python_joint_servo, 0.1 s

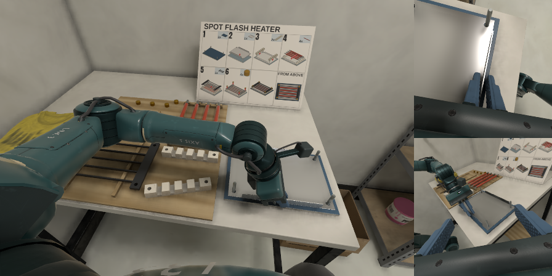R joints 17 33 17 109 -78 93 -47, 435 -244 196, 29 91 -31, 95 -30 0, 110. L joints 67 31 -84 110 -114 61 6, 418 -19 28, 16 -48 -86, -96 -29 -1, 12. Torso joints 338. Base. Camera 104 35 471, 66 31 -68, 43 -90 0
right.servo_j([0.295, 0.570, 0.305, 1.896, -1.368, 1.624, -0.820])
right.gripper.move(0.110)
left.servo_j([1.176, 0.541, -1.468, 1.927, -1.985, 1.063, 0.100])
left.gripper.move(0.012)
torso.move(0.338)
base.move(0.000, 0.000, 0.000)

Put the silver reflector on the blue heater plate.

left.servo_j([1.176, 0.540, -1.469, 1.929, -1.989, 1.065, 0.102])
left.gripper.move(0.016)
